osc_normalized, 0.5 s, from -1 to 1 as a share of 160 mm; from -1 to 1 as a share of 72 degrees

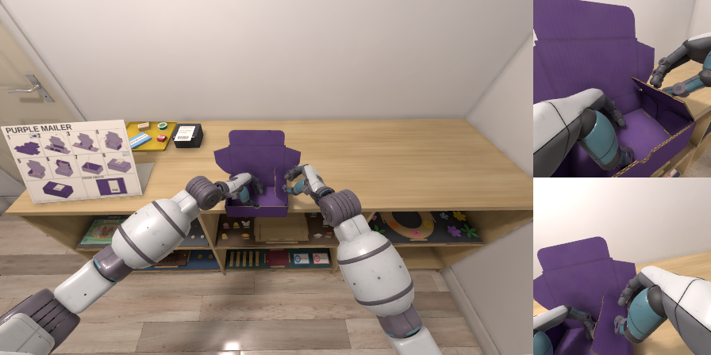R 631 -74 111, 34 64 -69, 93 -32 16, 26, tips 22 41 150, 29 84 153, 6 92 153. L 630 40 27, 0 -50 -87, -97 21 -12, 45, tips 22 -25 153, 30 -91 155, 6 -90 154. Base. Head 0 48. Camera 122 0 712, 67 0 -74, 0 -100 0

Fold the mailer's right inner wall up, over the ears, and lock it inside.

[0.004, 0.151, -0.082, -0.236, 0.089, 0.257, 0.48, -0.010, -0.039, 0.013, 0.002, 0.010, 0.008, 0.000, 0.006, 0.009, 0.000, 0.000, 0.000, 0.000, 0.000, 0.000, 0.16, -0.008, 0.002, 0.005, 0.000, 0.000, 0.000, 0.000, 0.000, 0.000, 0.000, 0.000, 0.000, 0.000, 0.000]
